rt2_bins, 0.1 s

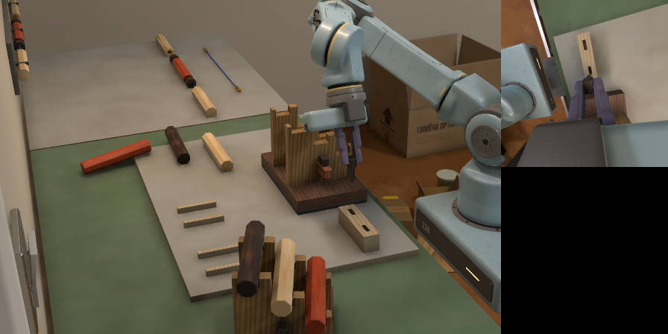R 398 62 148, 1 44 -90, 100 -2 1, 13. Camera 906 1202 751, -24 -86 -45, -96 29 -4

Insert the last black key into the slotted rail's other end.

0 128 110 138 128 128 128 255
